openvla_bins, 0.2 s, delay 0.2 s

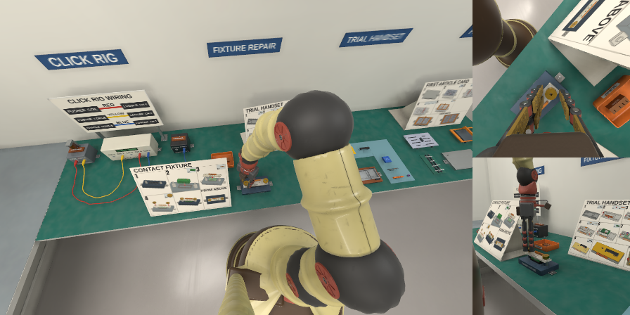R 52 128 920, 0 51 86, -80 -51 30, 36. Base. Camera 939, 0 -50 -87

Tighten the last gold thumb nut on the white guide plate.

129 128 128 128 108 94 35 128 128 128
